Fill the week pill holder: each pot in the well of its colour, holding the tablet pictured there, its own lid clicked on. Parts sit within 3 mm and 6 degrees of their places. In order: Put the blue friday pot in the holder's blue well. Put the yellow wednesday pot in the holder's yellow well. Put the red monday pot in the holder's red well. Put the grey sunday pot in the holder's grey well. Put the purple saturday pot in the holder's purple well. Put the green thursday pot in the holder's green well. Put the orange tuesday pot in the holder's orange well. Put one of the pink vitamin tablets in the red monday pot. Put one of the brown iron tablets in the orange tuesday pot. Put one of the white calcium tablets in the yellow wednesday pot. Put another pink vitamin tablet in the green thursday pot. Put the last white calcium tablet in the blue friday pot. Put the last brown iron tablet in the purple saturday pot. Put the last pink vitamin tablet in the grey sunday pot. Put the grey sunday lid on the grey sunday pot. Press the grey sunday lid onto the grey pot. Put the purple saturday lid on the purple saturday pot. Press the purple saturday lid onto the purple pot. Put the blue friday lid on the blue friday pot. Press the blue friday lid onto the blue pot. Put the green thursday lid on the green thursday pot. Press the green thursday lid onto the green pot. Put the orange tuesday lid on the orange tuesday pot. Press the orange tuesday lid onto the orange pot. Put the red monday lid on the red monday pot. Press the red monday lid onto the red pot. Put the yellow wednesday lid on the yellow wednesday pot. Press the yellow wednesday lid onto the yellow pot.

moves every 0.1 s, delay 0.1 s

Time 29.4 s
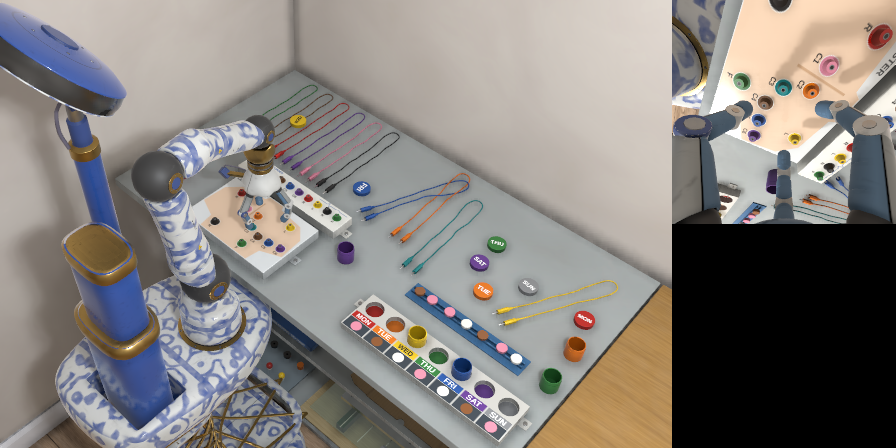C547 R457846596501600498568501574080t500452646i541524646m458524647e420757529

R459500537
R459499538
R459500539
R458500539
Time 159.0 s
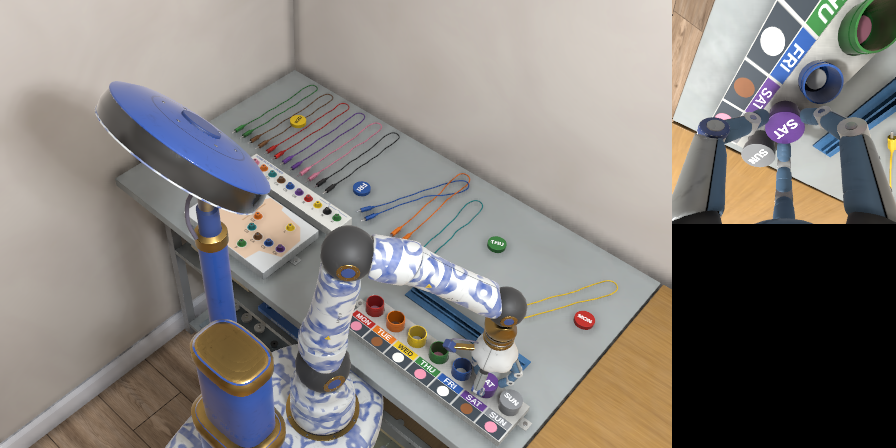C547 R583853478502600500557499582043t500472646i526515646m474515646e508756480

R500500500t500498500i501501500m499501500
Rt500498500i502501500m498501500
Rt500493500i505503500m495503500
hold
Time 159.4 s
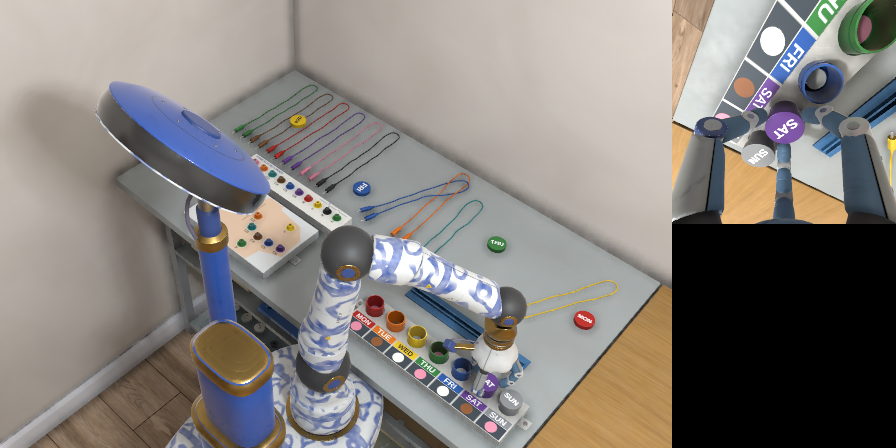C547 R583853478502600500557499582049t500468647i529516647m471517646e508756480

Ri503502500m498501500
hold
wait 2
R500493500499500501500
R501487501499500502500
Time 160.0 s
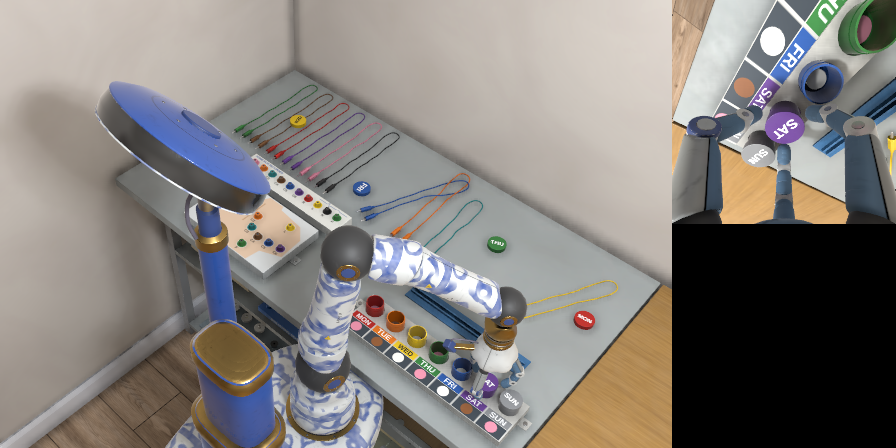C547 R583852478501600500557499582056t500464647i532518647m469518646e508756480

R505489508
R510495515
R512499518
R511502517
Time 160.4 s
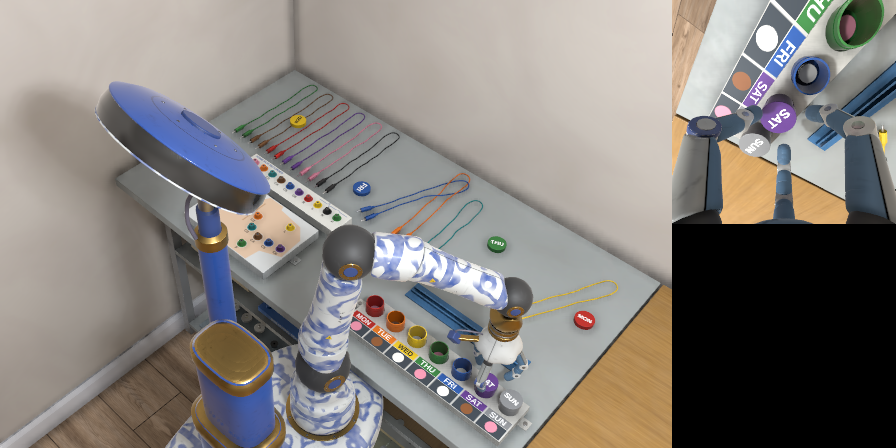C547 R586849482500600499557501582056t500464647i532518647m469518646e511757482

R507508511
R503512504
R500513500
R500516500501500500500
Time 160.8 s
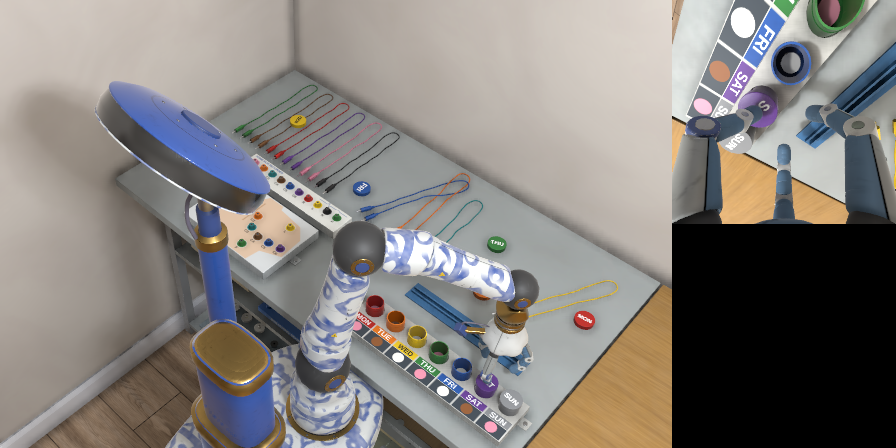C547 R588851486500600498557502582056t500464645i532518647m469518646e514757484

R501516501
R501513502t500497503
R502504502t500497504
R501495502t500497504
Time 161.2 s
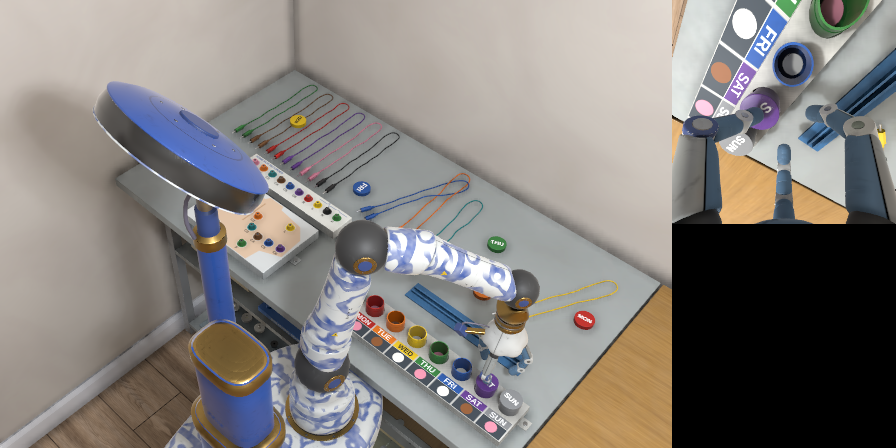C547 R589851486498600496558504582056t500465644i532518647m469518646e515758484

R500494500t500498503
hold
Rt500501499
hold
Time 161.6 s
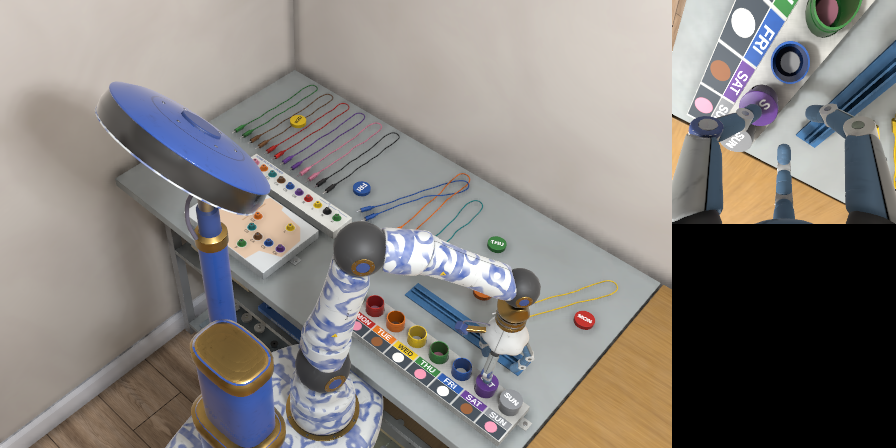C547 R589850486499600499557501582057t500462648i532518647m469518646e513757483

R499499502t500500499i501501500m498501500
R496494509t500493499i506504500m494504500
R491489518t500488500i511506500m489506500
R484491533500501500500t500487500i512507500m488507500
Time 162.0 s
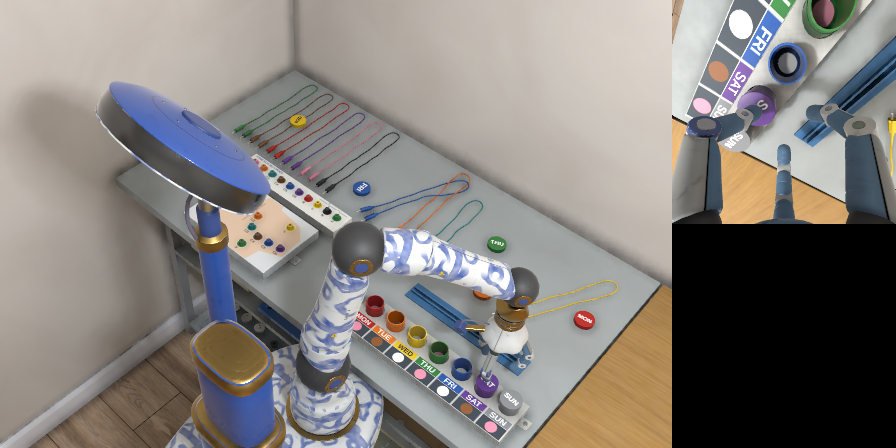C547 R588848489500600500558501582064t500459647i535520647m466520646e511757483

R478496545t500491500
R475499551
R475499551500501500500
R475500552
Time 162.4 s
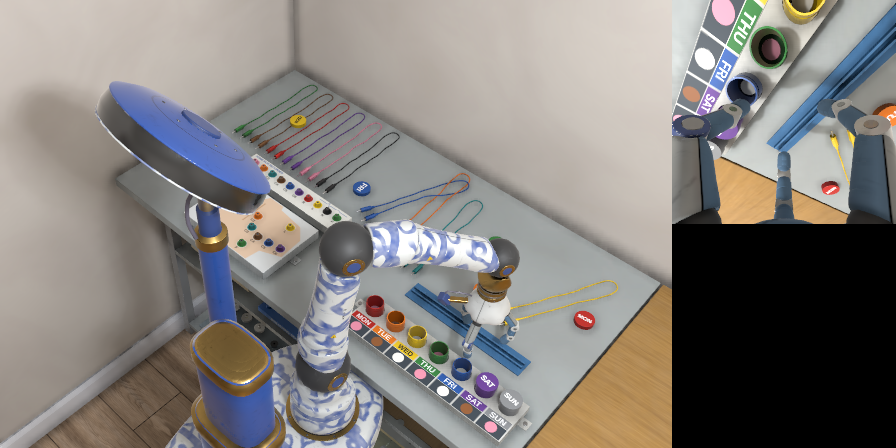C547 R580846505500600499558501581086t500449647i544526647m456526646e507756483

R475500551
R474500552501501501500
R475500551501502501500
R475500551
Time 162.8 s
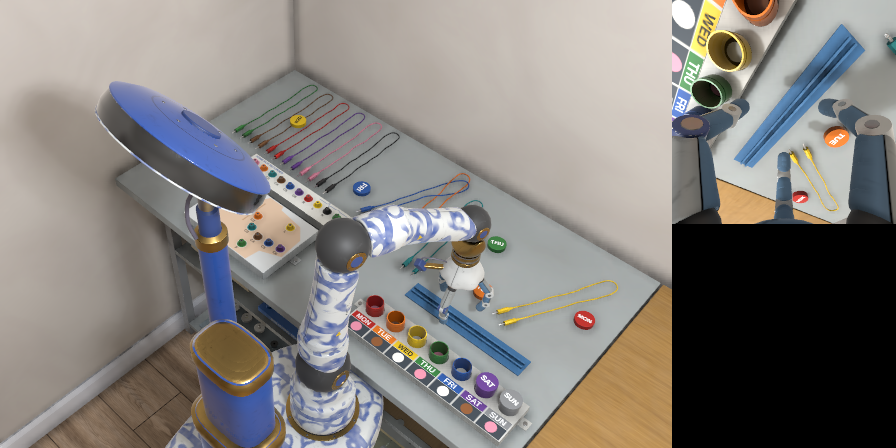C547 R568846530500600499560501580087t500448647i545526647m455526646e506756486

R475500552501501500500
R475500552501502500500
R476500551
R475500552500501500500
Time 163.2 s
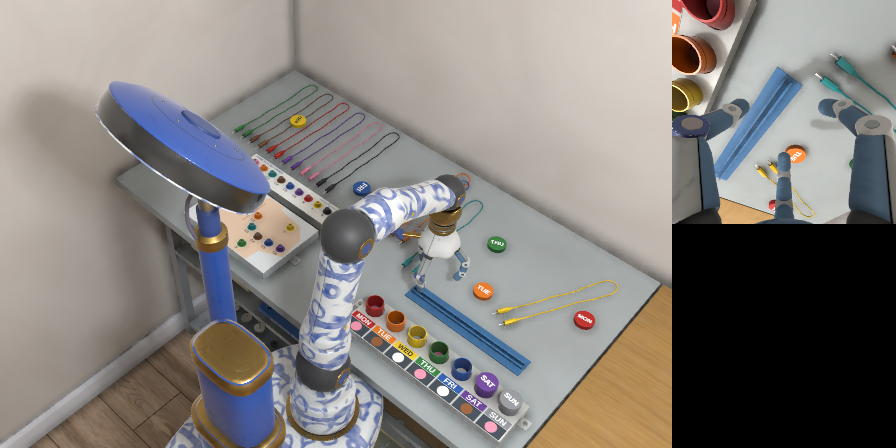C547 R558846552500600499562501578087t500448647i545526647m455526646e509758494

R475500551500501500500
R475500552501502500500e503509530
R476500552
R476500551501501500500
